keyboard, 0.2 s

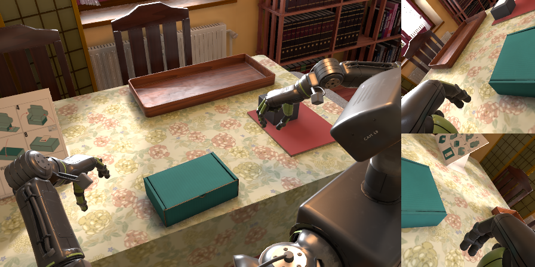R 187 616 893, -16 99 5, -95 -17 28, 28, tips 15 25 124, 24 68 125, 6 69 126, -10 40 66, -21 39 60. L -291 615 636, 6 98 16, -29 17 -94, 85, tips 15 3 124, 24 -97 126, 6 -96 126, -10 -40 66, -22 -39 59. Base. Camera 1544, -3 58 81, 100 5 0

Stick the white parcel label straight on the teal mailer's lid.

R> d1 r2 s4 L> d1 r2 s4 B 13 -6 -1.4
